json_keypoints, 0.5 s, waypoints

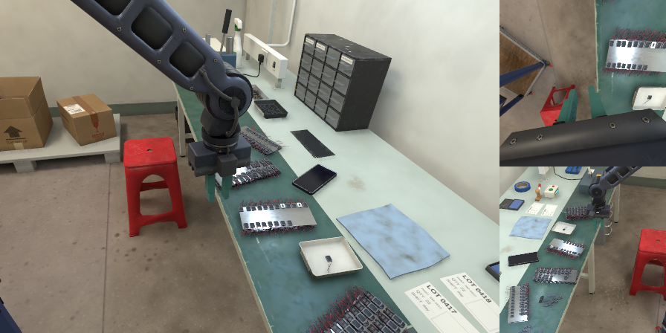R 549 587 900, -1 0 -100, 61 80 -1, 22. Camera 784 167 1305, -31 76 -57, 90 43 9
{"arm": {"points": [550.0, 587.2, 1019.7, 536.6, 570.1, 899.9, 561.8, 603.2, 899.6]}}

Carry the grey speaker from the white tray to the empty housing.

{"arm": {"points": [750.2, 633.6, 934.9, 733.5, 620.3, 815.0, 766.2, 646.2, 814.9]}}
